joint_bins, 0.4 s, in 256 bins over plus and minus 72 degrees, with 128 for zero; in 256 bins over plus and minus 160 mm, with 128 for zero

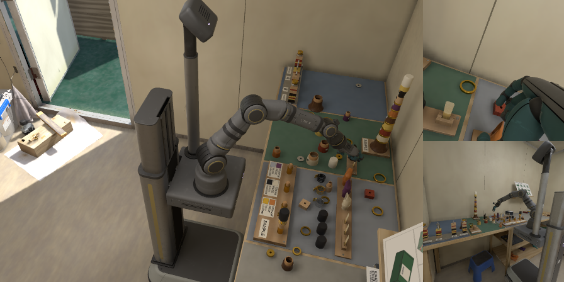R joints -34 30 -15 87 -10 24 57, 601 211 130, 11 32 -94, 95 -32 0, 29, tips 13 11 90, 13 67 92, 6 36 62. Torso joints 459. Base. Camera 315 -1012 1318, -17 69 -70, 97 25 1

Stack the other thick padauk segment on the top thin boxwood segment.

163 137 157 110 145 132 81 92 128 128 128 128 128 128 128 128 128 128 128 128 128
